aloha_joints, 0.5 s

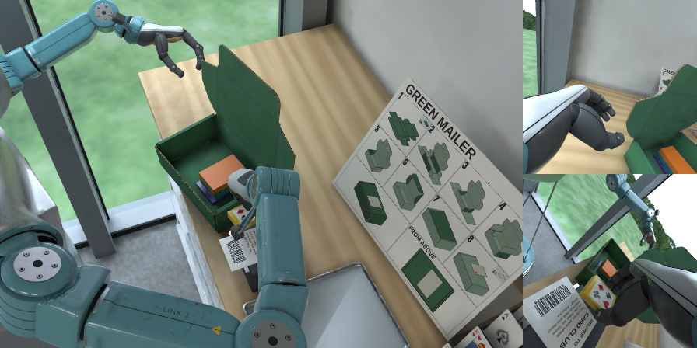R joints 79 55 -81 110 92 -52 -39, 461 -160 947, 17 -2 -99, 9 100 0, 40, tips 15 18 124, 21 73 125, 4 73 125. L joints 35 37 -13 81 90 -57 16, 580 229 970, -2 -86 -50, -100 3 0, 34, tips 15 -22 124, 21 -71 125, 4 -72 125. Torso joints 317. Base. Camera 70 -698 1908, 38 49 -79, 79 -62 -1
[0.612, 0.639, -0.232, 1.416, 1.571, -1.001, 0.273, 0.36, 0.015, -0.022, 0.124, 0.021, -0.071, 0.125, 0.004, -0.072, 0.125, 1.370, 0.962, -1.417, 1.920, 1.609, -0.906, -0.682, 0.42, 0.015, 0.018, 0.124, 0.021, 0.073, 0.125, 0.004, 0.073, 0.125, 0.317, 0.000, 0.000, 0.000]

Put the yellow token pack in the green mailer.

[0.612, 0.638, -0.231, 1.415, 1.572, -1.002, 0.272, 0.36, 0.015, -0.022, 0.124, 0.021, -0.071, 0.125, 0.004, -0.072, 0.125, 1.423, 0.584, -1.469, 1.690, 1.515, -0.901, -0.550, 0.26, 0.016, 0.033, 0.122, 0.021, 0.063, 0.123, 0.004, 0.068, 0.123, 0.317, 0.000, 0.000, 0.000]
